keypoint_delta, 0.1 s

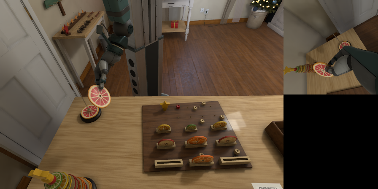R -175 336 377, 0 32 -95, -69 68 23, 0, tips 15 39 124, 16 54 126, 6 45 64. Base. Camera 564, -5 71 70, 100 7 0

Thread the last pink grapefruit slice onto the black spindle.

R493508527449468497456473498t501510497i502490496m500500500 B500500500
